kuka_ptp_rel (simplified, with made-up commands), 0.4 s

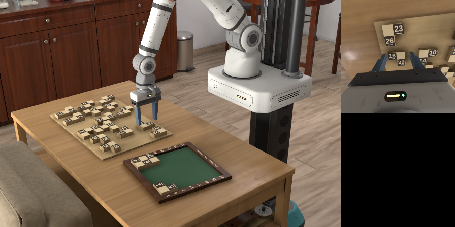R joints 7 38 120 0 22 -97, 506 -56 53, 0 0 -100, 100 -2 0, 64. Torso joints 562. Base. Camera 1389 1277 835, -54 -72 -43, -80 60 -2

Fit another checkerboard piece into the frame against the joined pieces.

PTP_REL {A1 0.99, A2 0.03, A3 0.60, A4 0.47, A5 -0.58, A6 -1.69}
